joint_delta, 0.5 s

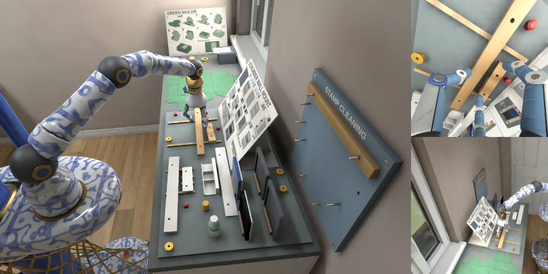R joints -43 58 -5 58 5 64 39, 523 399 79, 0 0 -100, 100 -1 0, 73, tips 0 -25 146, 47 27 146, -47 27 147. Torso joints 591. Base. Camera 514 -517 801, 3 74 -67, 100 -8 -4

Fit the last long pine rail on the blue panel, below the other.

R500512501504501485500499t500499501i500500500m499501500 B500500500
